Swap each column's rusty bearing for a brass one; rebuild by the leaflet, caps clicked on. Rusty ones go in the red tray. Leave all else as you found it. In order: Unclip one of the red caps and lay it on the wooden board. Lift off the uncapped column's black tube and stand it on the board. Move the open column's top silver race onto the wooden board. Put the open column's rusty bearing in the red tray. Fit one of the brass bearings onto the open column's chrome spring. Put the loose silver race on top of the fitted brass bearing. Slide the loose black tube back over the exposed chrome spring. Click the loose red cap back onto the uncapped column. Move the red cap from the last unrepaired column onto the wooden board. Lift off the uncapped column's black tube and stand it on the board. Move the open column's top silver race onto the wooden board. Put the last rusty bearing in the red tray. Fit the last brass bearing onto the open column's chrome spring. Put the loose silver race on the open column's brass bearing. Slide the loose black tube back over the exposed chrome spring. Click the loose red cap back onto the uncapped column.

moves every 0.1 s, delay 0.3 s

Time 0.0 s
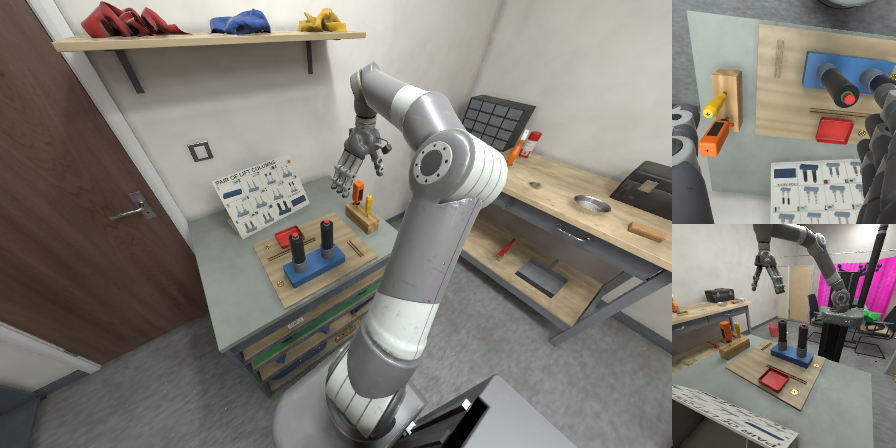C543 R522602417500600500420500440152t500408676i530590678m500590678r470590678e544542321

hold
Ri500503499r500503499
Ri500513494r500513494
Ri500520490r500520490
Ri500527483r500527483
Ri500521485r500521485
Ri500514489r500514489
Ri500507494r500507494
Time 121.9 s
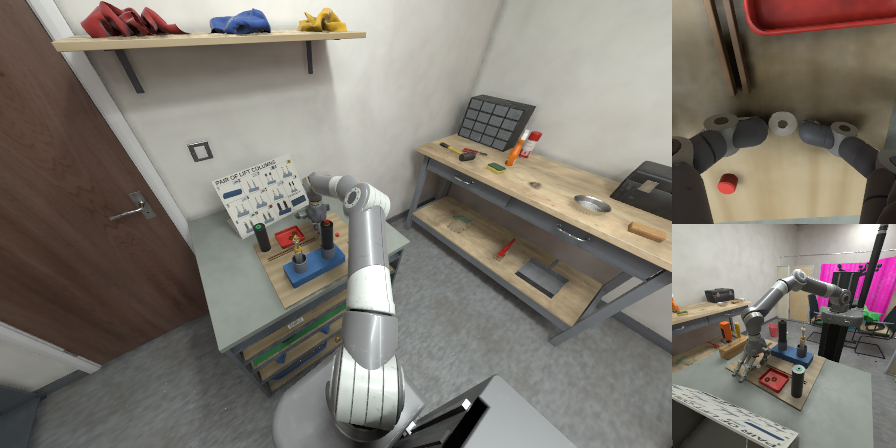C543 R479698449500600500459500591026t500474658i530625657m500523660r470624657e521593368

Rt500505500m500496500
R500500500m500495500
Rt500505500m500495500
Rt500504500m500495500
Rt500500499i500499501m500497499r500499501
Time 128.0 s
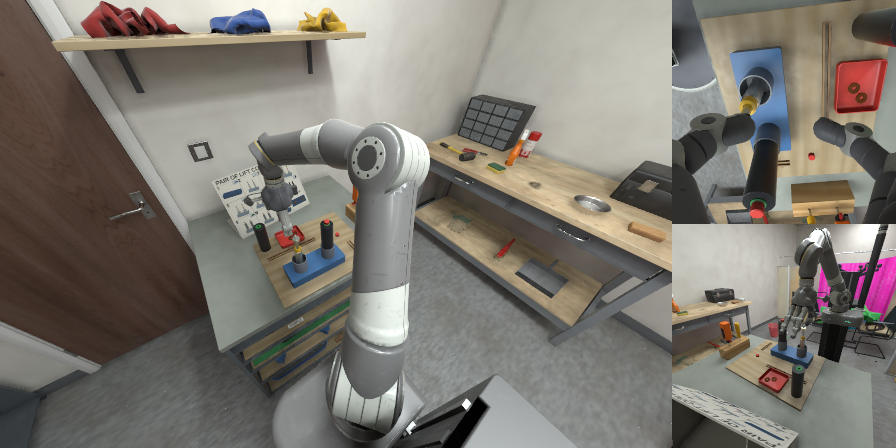C543 R452639399500600499459501591052t500462662i530620661m500538666r470619662e520544332

R464524528t500499500e469533526
R464520527r500501499
R466516526i500504496r500501499
R475512521i500503497r500502498
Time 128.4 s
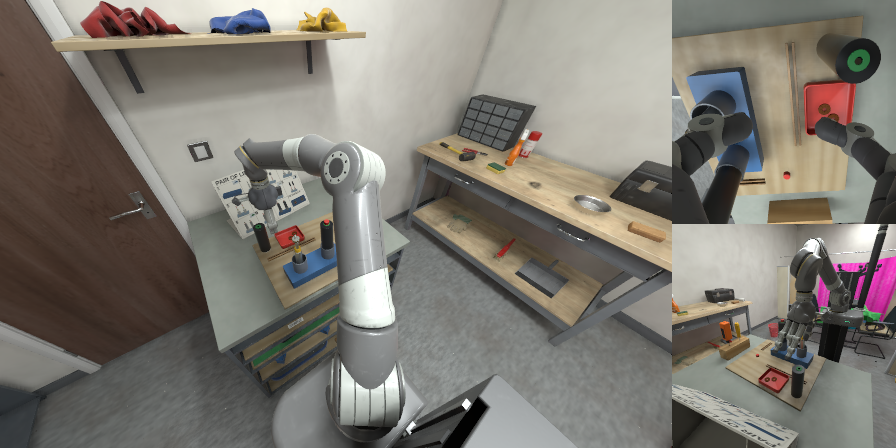C543 R436649411501600499459502591055t500460663i530624657m500538666r470624658e508558348

R484508513
R493503507
Ri500503497
hold
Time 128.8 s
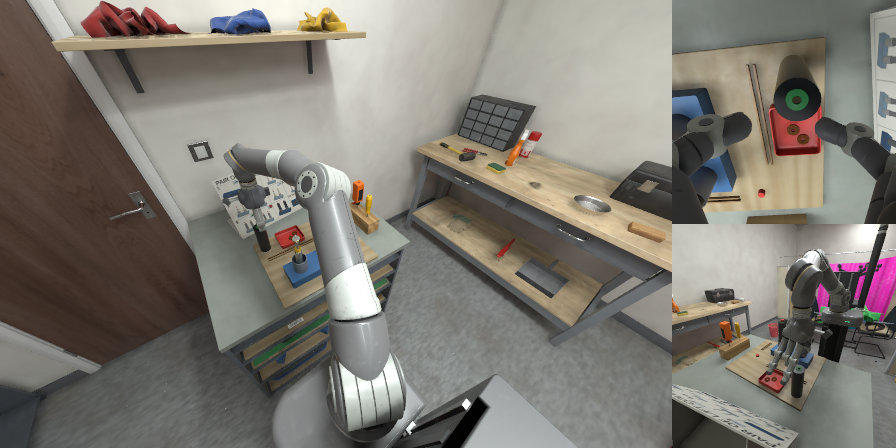C543 R421657423501600499459502591056t500459663i530621660m500538666r470623659e491574356

Ri500503497
Ri500503497
Ri500503497
R499504499i500503497
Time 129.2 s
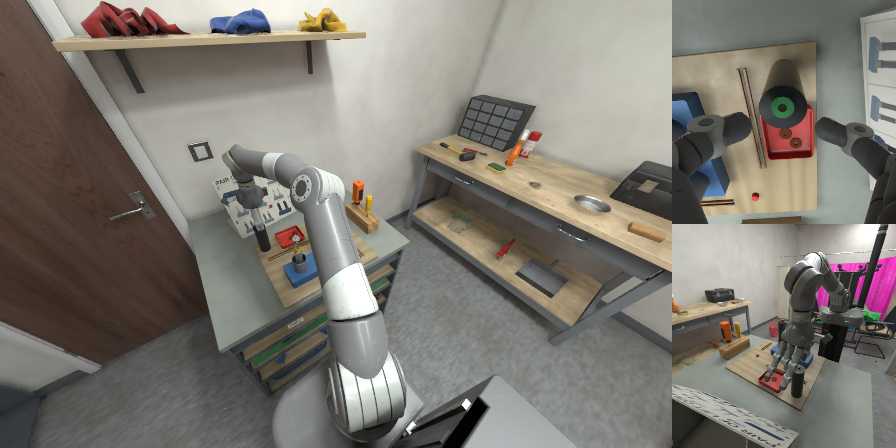C543 R420658424501600500459501591056t500459663i530619662m500538666r470623659e490574357

R497510499i500503497
R497516499
R498519499i500505496
R499520499i500506495
R500518500i500505496
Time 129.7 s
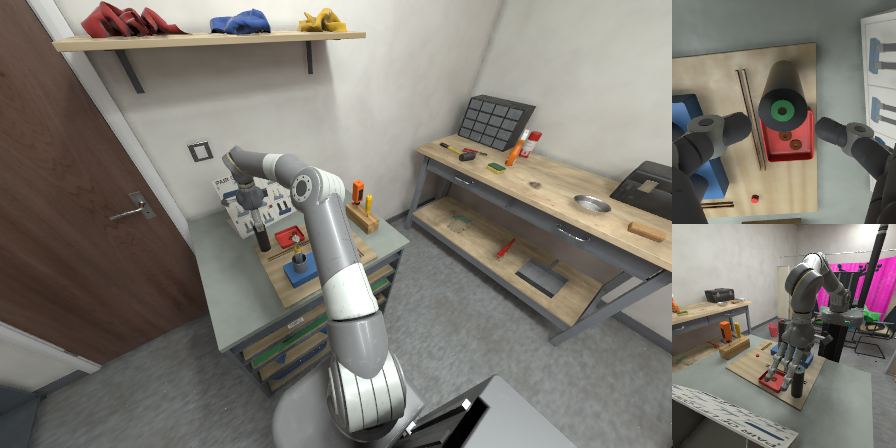C543 R419660424500600500459500591056t500459663i530616664m500538666r470623659e490575357

R500515500i500505496
R500511500i500505496e504506504
R500506500i500505496
hold
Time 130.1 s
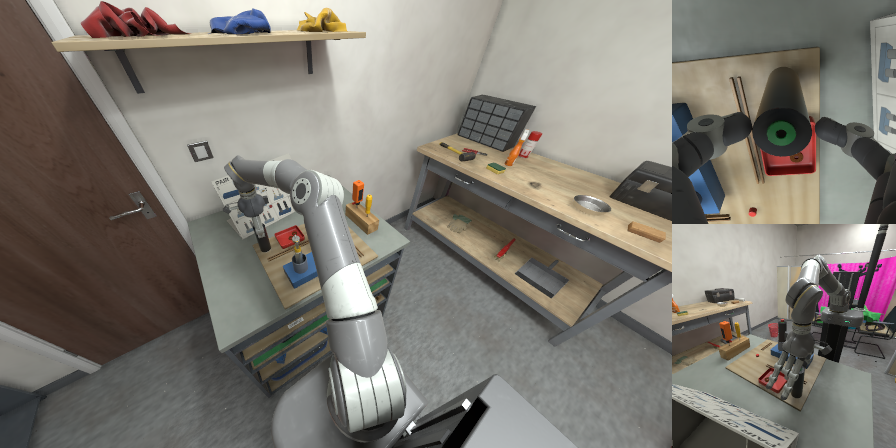C543 R419668423500600500459500591056t500459663i530619662m500538666r470623659e490578359

hold
Ri500502498
hold
Rt500509494i500502498m500492494r500502498
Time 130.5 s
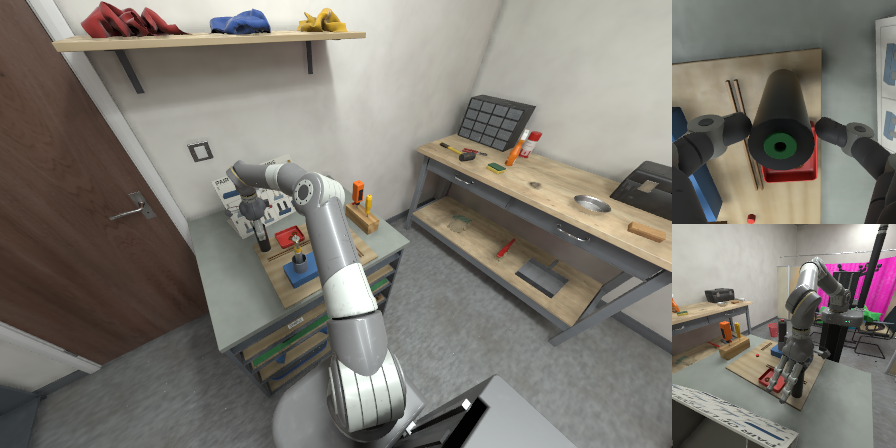C543 R419671424500600500459500591056t500459663i530623659m500538666r470623659e491580360

Rt500512494m500488494
hold
Rt500499502i500501498m500499500r500502498
Rt500504501i500499501m500488497r500499501
Rt500512498i500495504m500479492r500495504
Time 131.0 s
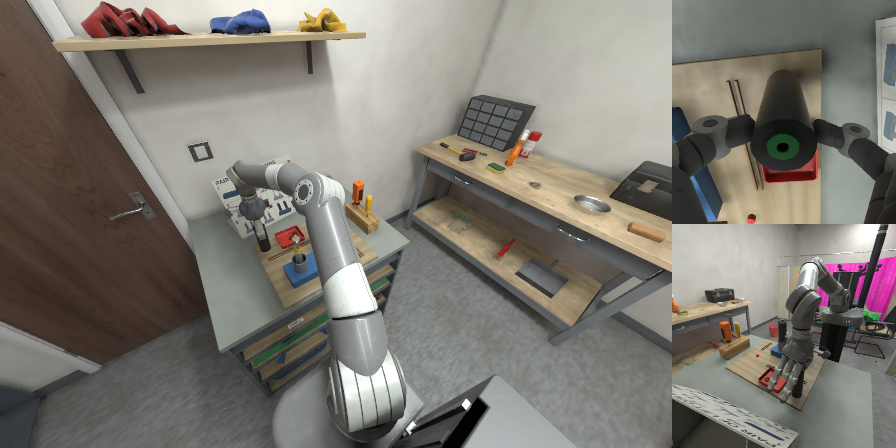C543 R419671423500600500459500591044t500465660i530622659m500533662r470622659e491580360

Rt500515496i500493505m500478491r500492506
Rt500517493i500492506m500476486r500491507
R500496500t500518489i500492506r500492506
R500490500i500492505m500476487r500492505
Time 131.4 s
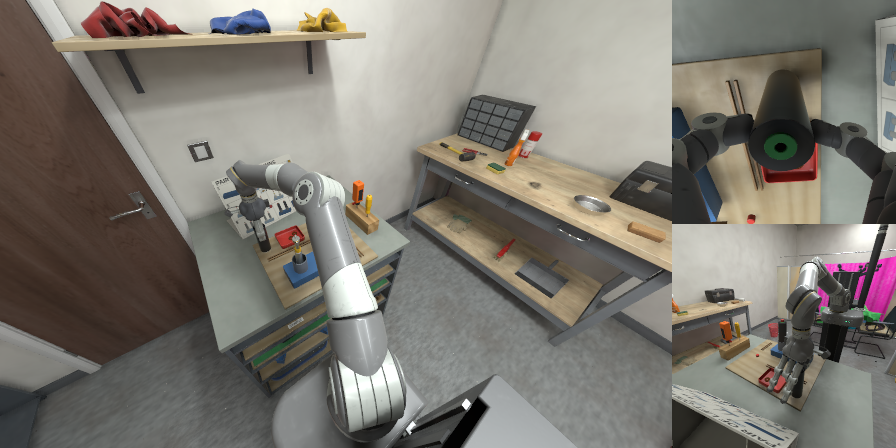C543 R419672423500600500459500591043t500464662i530618663m500530662r470618663e491580360

R501481499i500493505r500496503
R502475499i500495503r500496502
R507468495t500516492i500496502r500496502
R515462489i500499500r500498501
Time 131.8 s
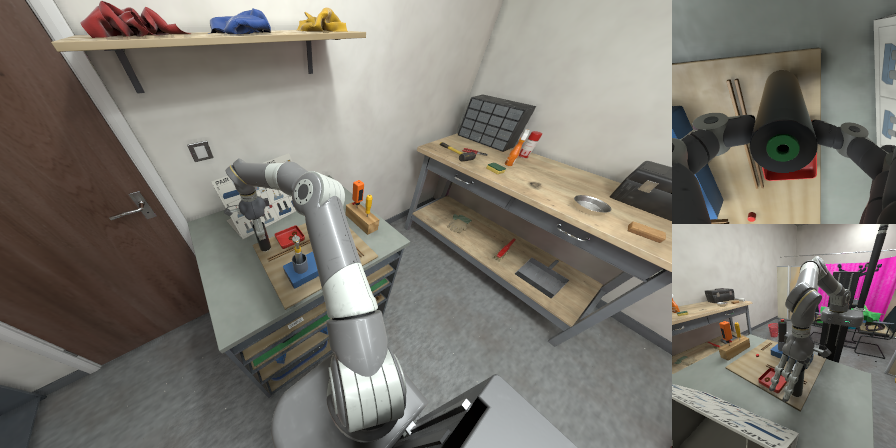C543 R419669423500600500459500591042t500466659i530608670m500531661r470608670e491579359

R522458483501500500500i500498501r500496502
R526458480i500496502r500495502e528466481
R526459480
R526459481r500496502
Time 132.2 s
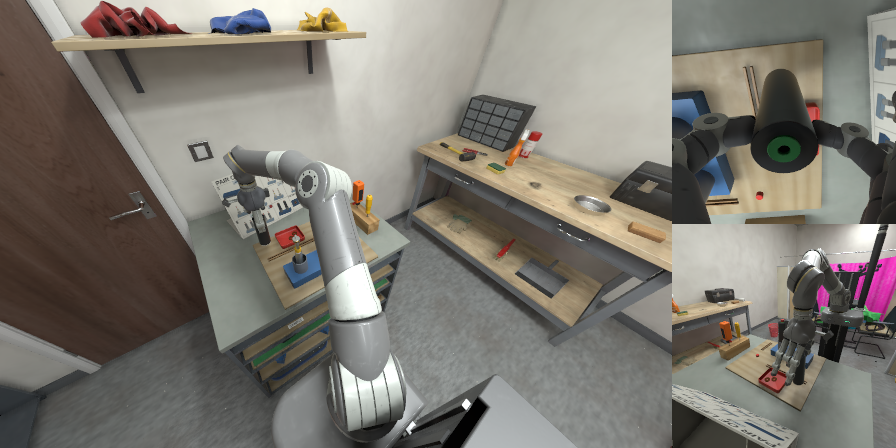C543 R424655420500600501459500591042t500466659i530604672m500531661r470605672e494571355

R525458480500500500500i500497501r500495502
R526457480
R526458480i500497501
R526459481499500500500i500497501e518478472
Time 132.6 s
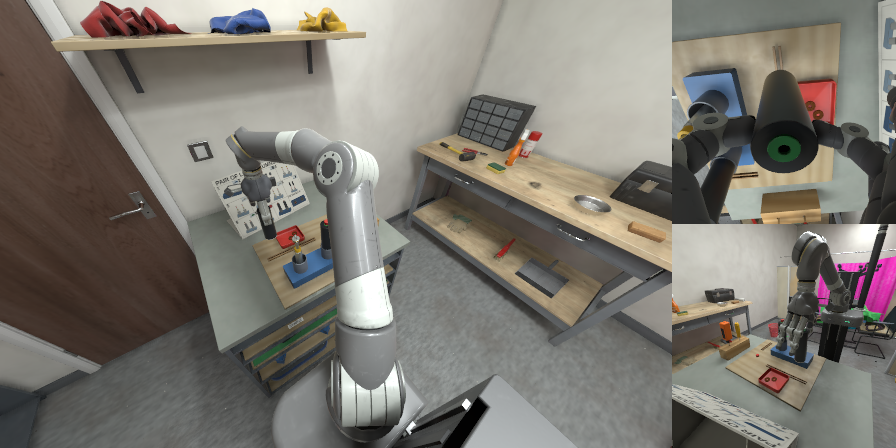C543 R435637411500600502459498591042t500466659i530600674m500531661r470599675e506555345

R528461479
R531464477500501500500
R532470476
R534478475
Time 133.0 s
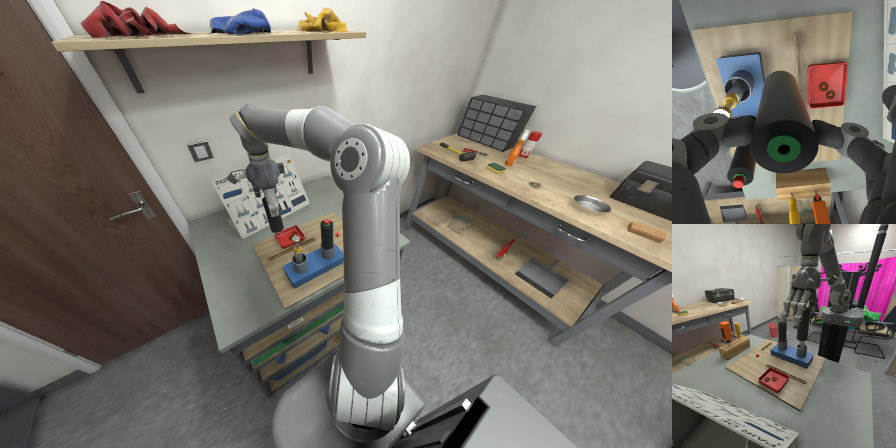C543 R446619403499600503458497591042t500466659i530596676m500531661r470595676e515543332

R530488478
R522497484499500500500
R512501491
hold
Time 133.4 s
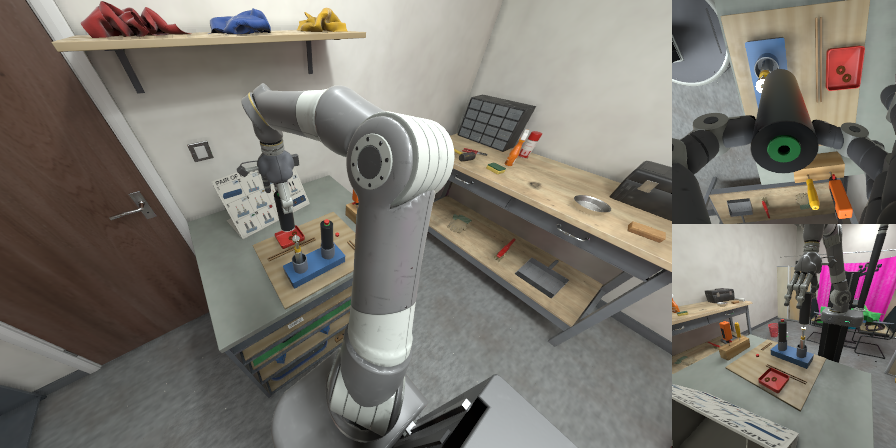C543 R461608392499600504459496591042t500466659i530595676m500531661r470595676e520533313

hold
R500498500
hold
hold
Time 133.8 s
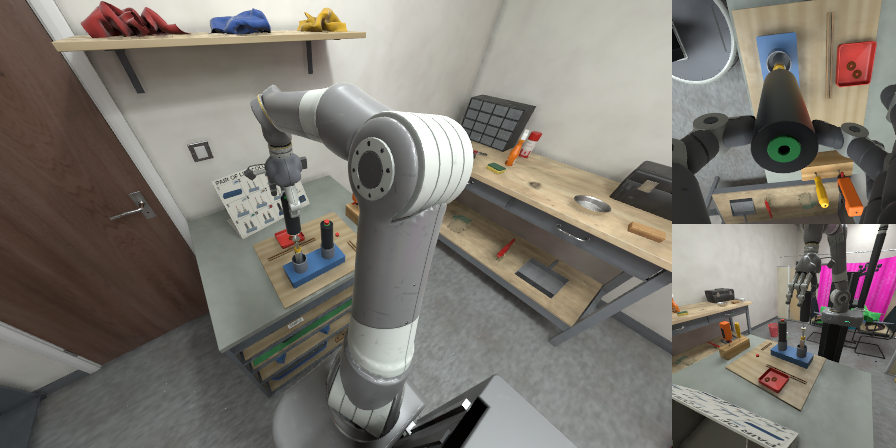C543 R465609389498600503459496591042t500466659i530595676m500531661r470595676e520530304

R500505499e504501501
R501513499500500501500
R501521500
R500526499
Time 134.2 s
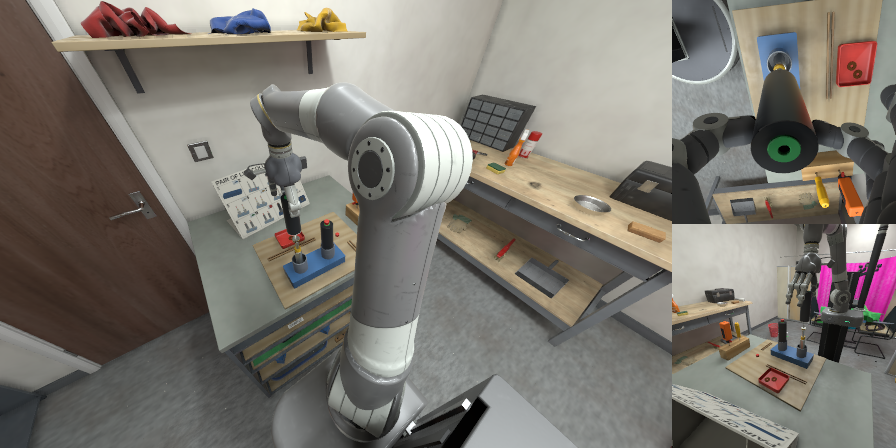C543 R465609389499600503459497591042t500466659i530595676m500531661r470595676e520530304

R500530499
R500531500
R500531500
R500531500
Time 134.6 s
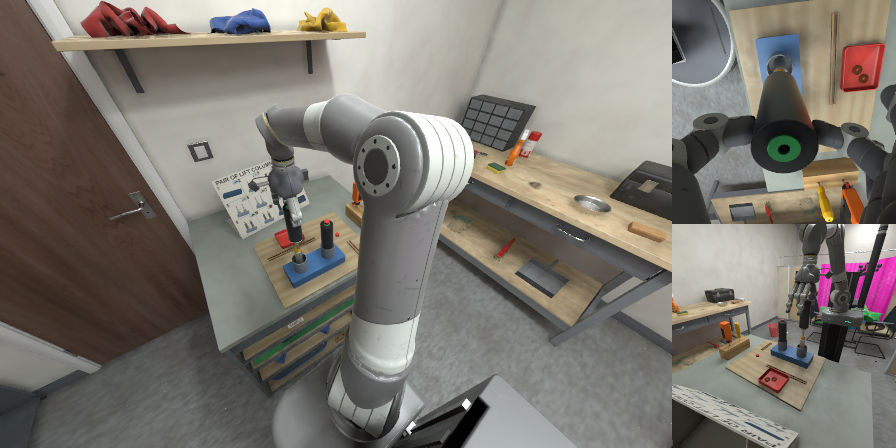C543 R465620388498600503459497591042t500466659i530595676m500531661r470595676e522531306

R500531499e506506513
R501530500
R501524500
R500516499
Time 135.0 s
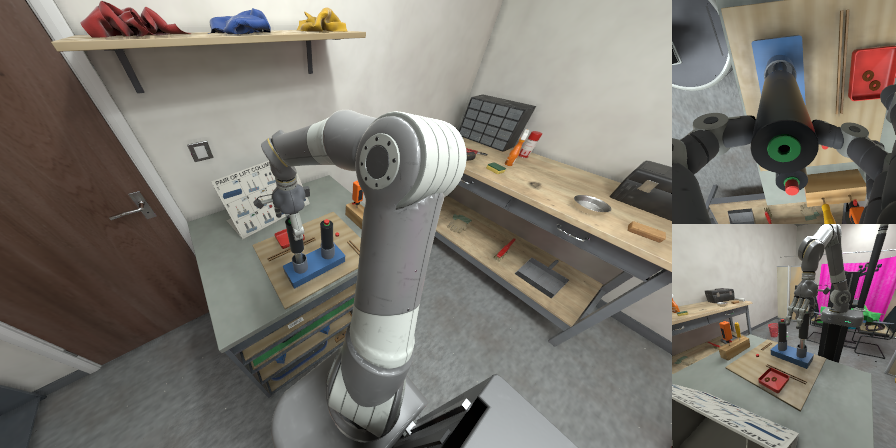C543 R465635389498600503459497591042t500466659i530595676m500531661r470595676e523533312

R499507499
hold
R501498500
hold
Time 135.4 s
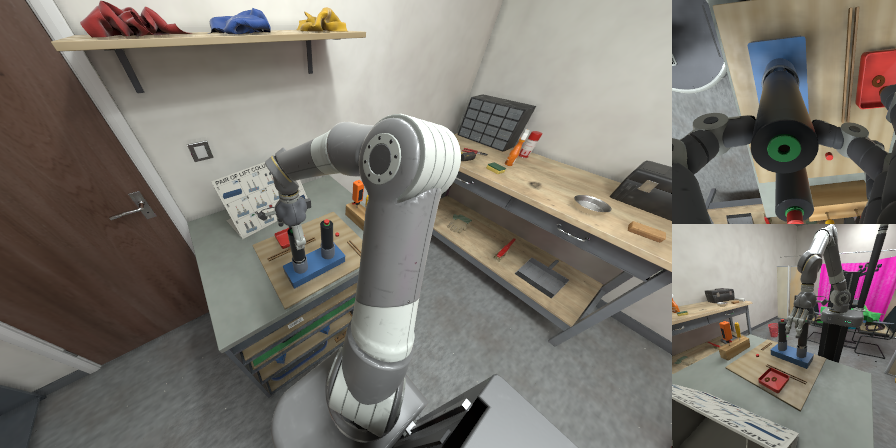C543 R465645388498600503459497591042t500466659i530595676m500531661r470595676e525535317

hold
hold
R500503500
R501508500501500501500
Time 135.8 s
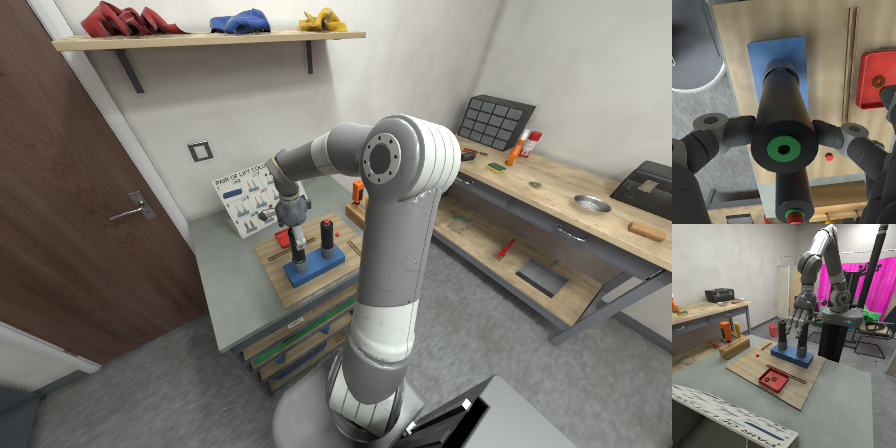C543 R465645388498600503459496591042t500466659i530595676m500531661r470595676e524535317

R501510500
R501508500
R500507500
R500506500
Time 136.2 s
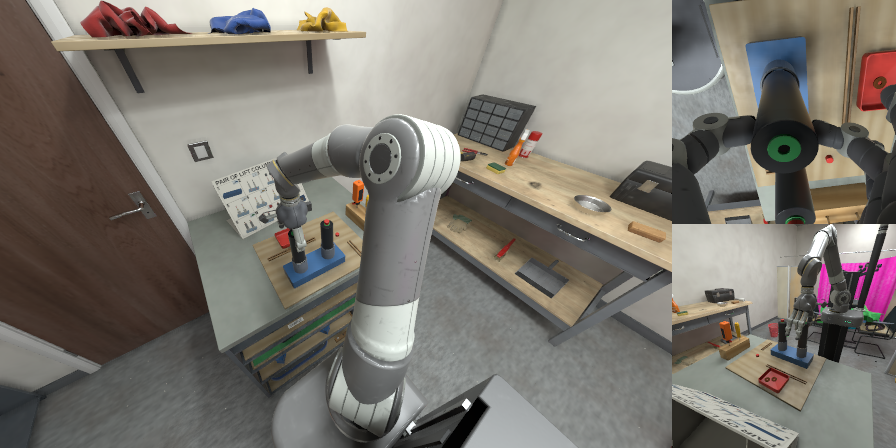C543 R465648389497600504459495591042t500466659i530595676m500531661r470595676e525536318

R500506499
R500505500
R500502500
hold
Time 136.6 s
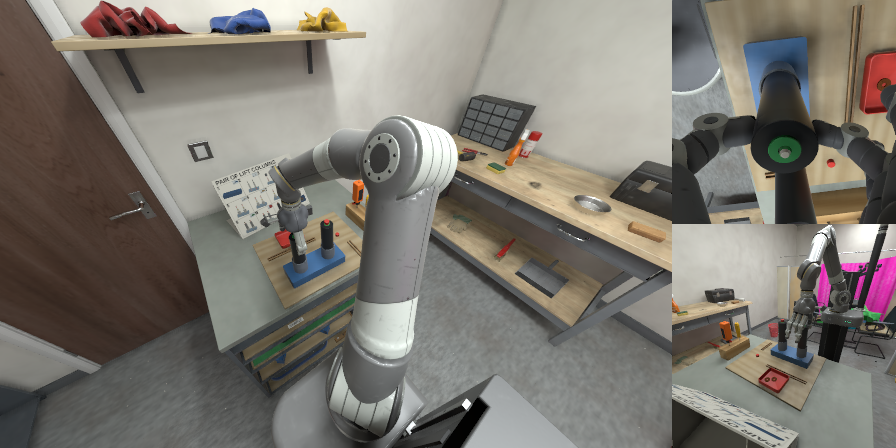C543 R465651389497600504459495591042t500466659i530595676m500531661r470595676e525536320

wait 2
R500501500t500508497m500486495
Rt500500501m500499500
Rt500499500m500501500
Rt500497500m500502500
Rt500497501m500503500
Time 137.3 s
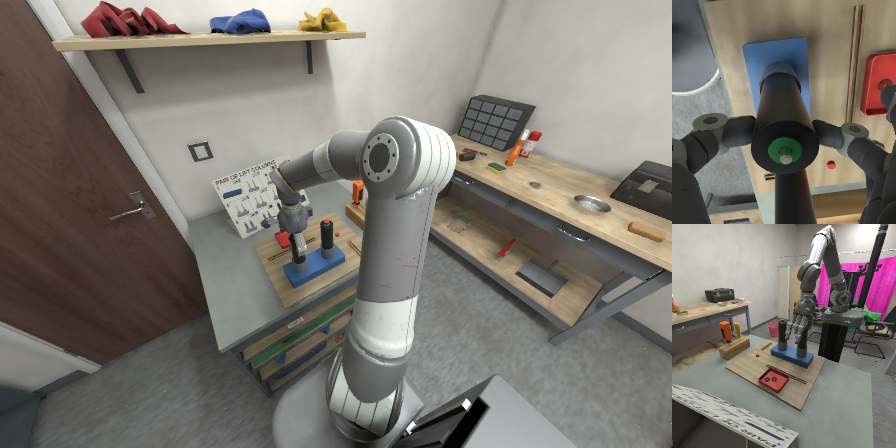C543 R465653389497600504459495591043t500465658i530595676m500532661r470595676e525537321

Rt500495505i500509496m500506506r500509496
Ri500517491r500517491
Ri500517490m500503504r500517490
Ri500516489m500499500r500516489
Ri500514490r500514490
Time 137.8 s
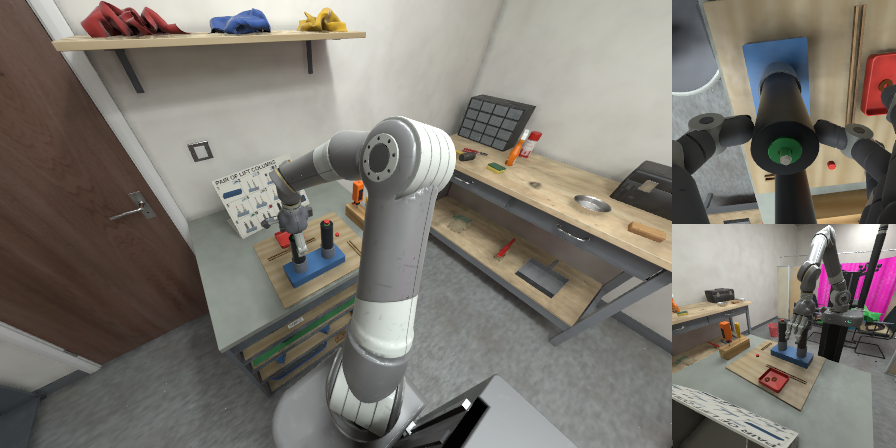C543 R465653389497600504459495591052t500461660i530597675m500537663r470597675e525537321

R500495500i500511492r500510492
R500486500t500501499r500506495
R500477500i500502498
R500472500e500494488
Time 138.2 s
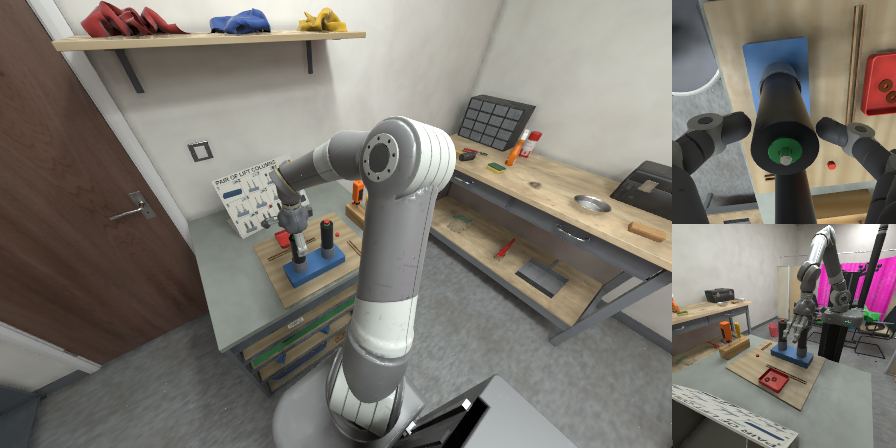C543 R465653389497600504459495591057t500459665i530618662m500539666r470618662e525537321

R501474503i500503498r500505496
R502480508
R505485519499500499500i500502498r500503497
R508489532
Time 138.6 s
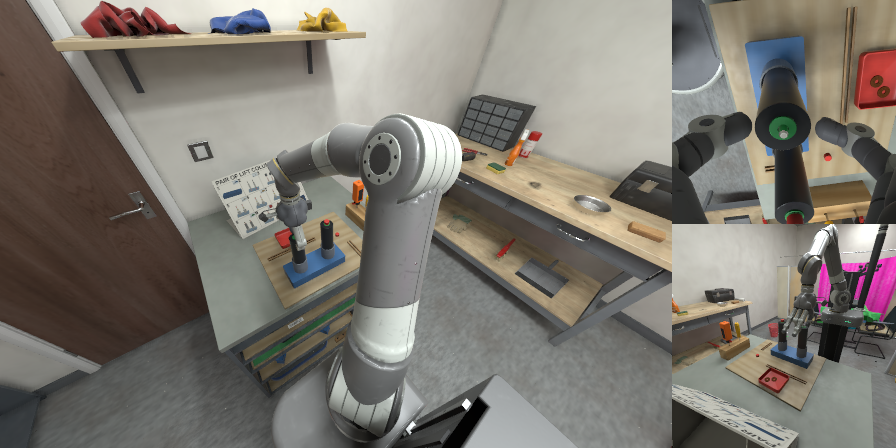C543 R465644389497600504459495591056t500459664i530622659m500539666r470621660e525535316

R512493541
R515496545499500500500
R516498546
R518502547500500499500e504523533
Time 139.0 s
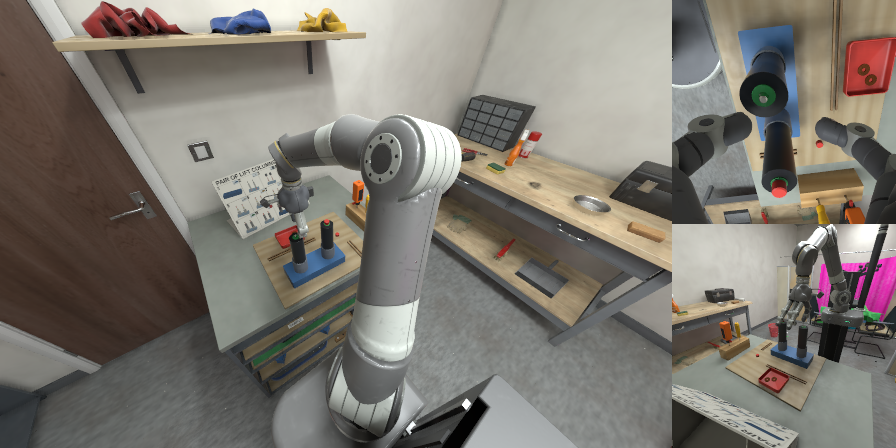C543 R467636397497600503459496591056t500459664i530625657m500539666r470625657e525536320

R520507545e504525531
R522513542e503524528
R524519538e504524526
R525525533500500499500
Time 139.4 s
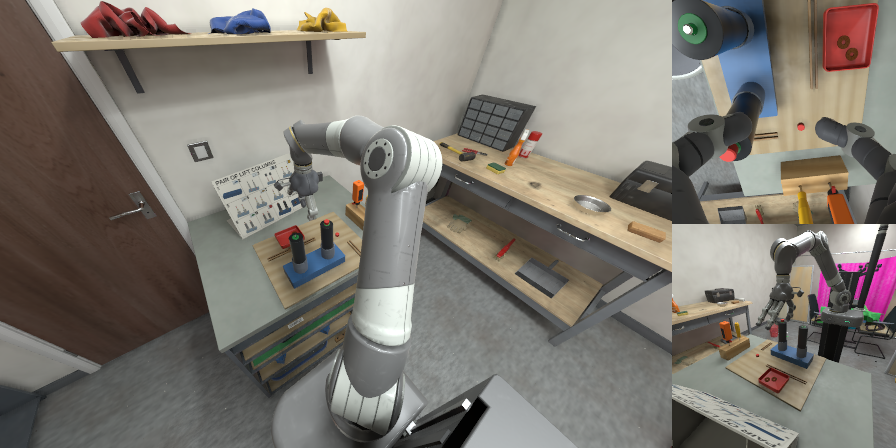C543 R475636417498600502459498591056t500459664i530625657m500539666r470625656e527546334

R525531527
R524536522
R523540517
R522543513
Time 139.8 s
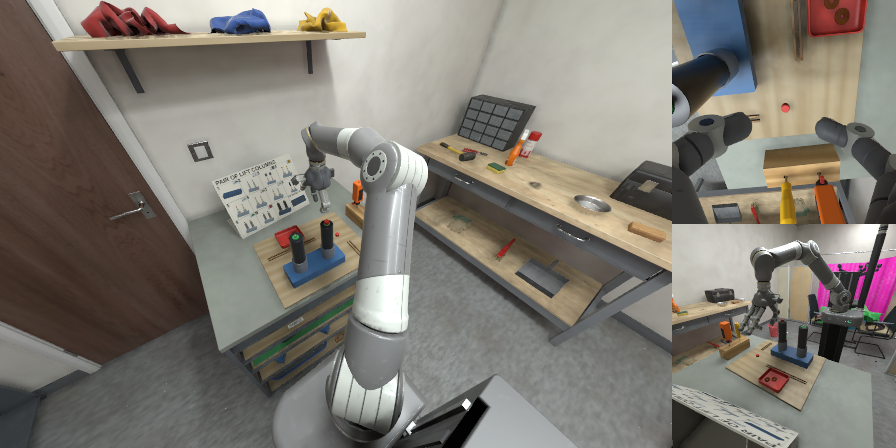C543 R485644434499600501459499591056t500459664i530625657m500539666r470625656e528557346

R519545509501500499500e512521512
R516546506500500499500
R513545504
R510544503
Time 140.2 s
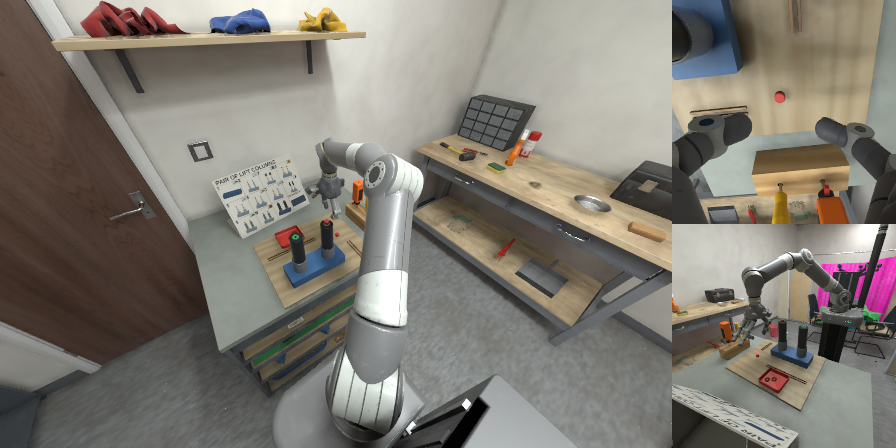C543 R495661442499600500459499591056t500459664i530625657m500539666r470625656e532567354

R506537501
R503526500
R501514500
R500505499
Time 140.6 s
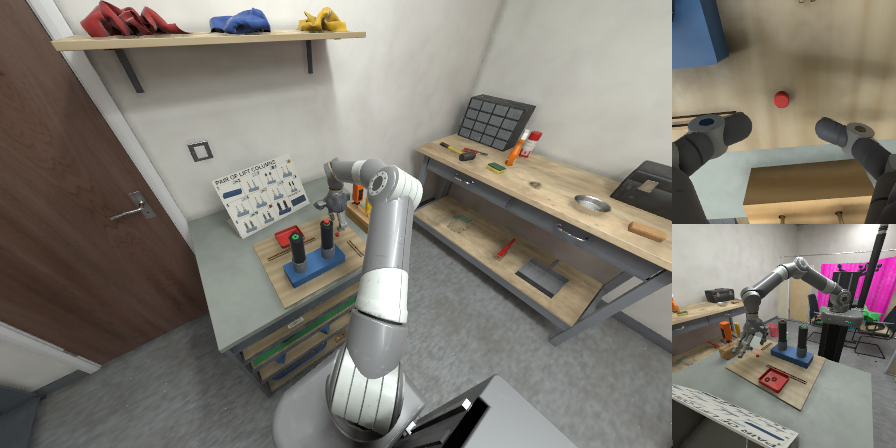C543 R502681445500600500459500591056t500459664i530625657m500539666r470625656e535577359

hold
hold
hold
R500508501t500508494m500492494
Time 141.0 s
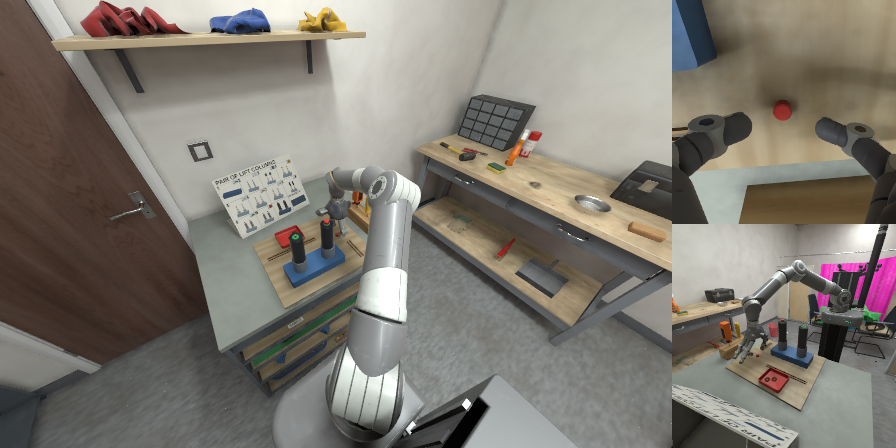C543 R502689445500600500459500591056t500459664i530625657m500539666r470625656e536580361

R500516501t500512494m500488494
R500517500m500489495e502511506
R500511500m500493499e503507503
R501505500500500500500t500503500m500495500e501504502
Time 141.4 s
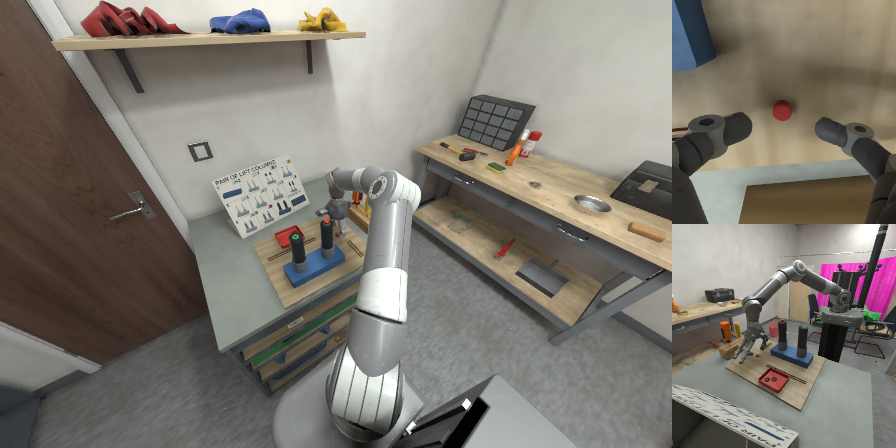C543 R502690445500600500459500591052t500461662i530625657m500536664r470625656e536581361

Rt500502501m500495500
Rt500503501m500499500
Rt500506499i500498502m500496498r500497502
Rt500503500i500499500m500496500r500500501
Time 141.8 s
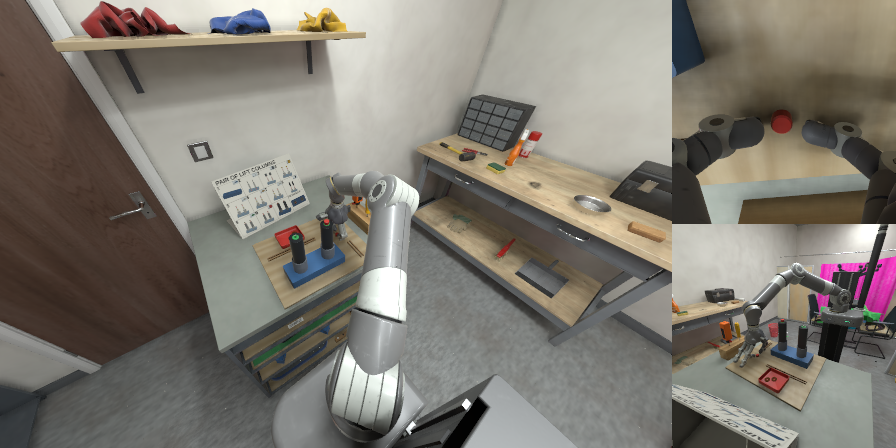C543 R503696445500600500459500591030t500471657i530625657m500525660r470625656e536584363

Rt500504500i500500499m500495500
Rt500503501i500501499m500496501
Rt500504500m500495500
Rt500504500m500495500
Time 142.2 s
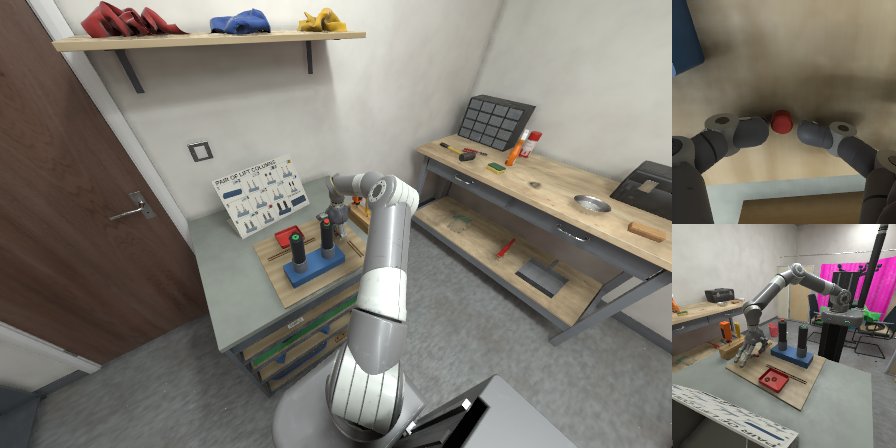C543 R503696445500600500459500591022t500475657i530623658m500521659r470623658e536584362

Rt500504499m500495500
Rt500504499m500495500
Rt500501499i500499501m500498499r500499501
Rt500502498i500493506m500495497r500494505
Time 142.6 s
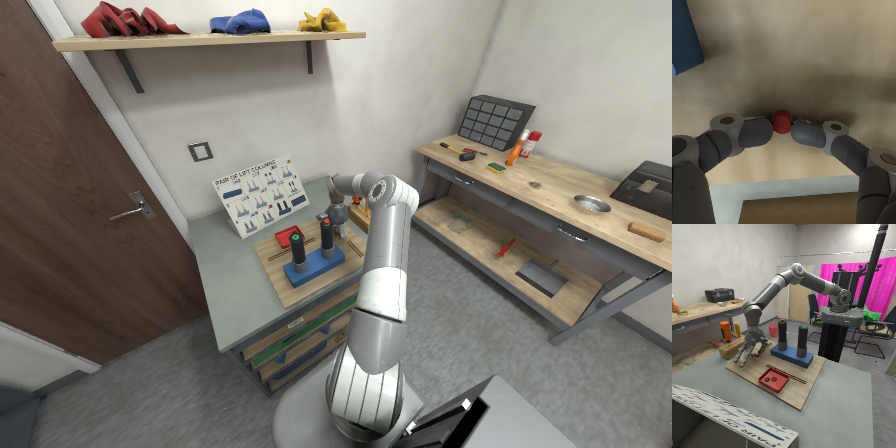C543 R503696445500600500459500591013t500479658i530625657m500515660r470625657e536584362

Rr500493506
Rt500504498i500492506m500494497r500492506
Ri500492506r500492506
R500499500i500492506r500492506
